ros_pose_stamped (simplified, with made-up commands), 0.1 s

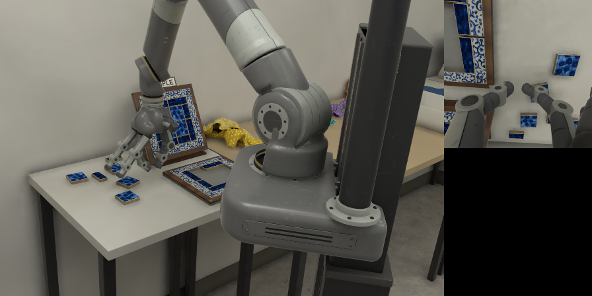R 444 -358 870, -1 0 -100, 62 79 0, 13, tips 0 -19 176, 30 125 157, 0 17 178, -30 125 157. Base. Camera 52 917 1482, 14 -91 -39, -98 -17 6
pose: {position: {x: 0.4437, y: -0.3577, z: 0.8699}, orientation: {x: -0.326, y: -0.945, z: 0.001, w: 0.003}}
gripper: {position: 0.0130}
thumb: {thumb_x: 0.0000, thumb_y: -0.0194, thumb_z: 0.1758}
index: {index_x: 0.0303, index_y: 0.1247, index_z: 0.1569}
middle: {middle_x: 0.0000, middle_y: 0.0170, middle_z: 0.1779}
ring: {ring_x: -0.0303, ring_y: 0.1246, ring_z: 0.1568}
base: {forward: 0.0000, left: 0.0000, turn_left: 0.000}

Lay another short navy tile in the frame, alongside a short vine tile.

pose: {position: {x: 0.4978, y: -0.3536, z: 0.8698}, orientation: {x: -0.322, y: -0.947, z: -0.001, w: -0.001}}
gripper: {position: 0.0133}
thumb: {thumb_x: 0.0000, thumb_y: -0.0199, thumb_z: 0.1758}
index: {index_x: 0.0303, index_y: 0.1248, index_z: 0.1574}
middle: {middle_x: 0.0000, middle_y: 0.0166, middle_z: 0.1777}
ring: {ring_x: -0.0303, ring_y: 0.1247, ring_z: 0.1567}
